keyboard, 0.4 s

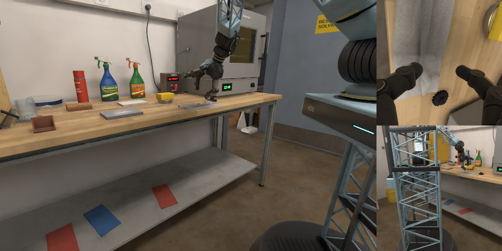R 78 117 986, -34 86 38, -60 -51 61, 54, tips 0 -39 176, 30 125 157, 0 38 178, -30 125 157. Camera 1053, 0 30 95, 100 0 0

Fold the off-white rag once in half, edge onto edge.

> a8 r16 w9 k5 q24 l9 z35 thumb 0 -14 0 middle 0 14 0
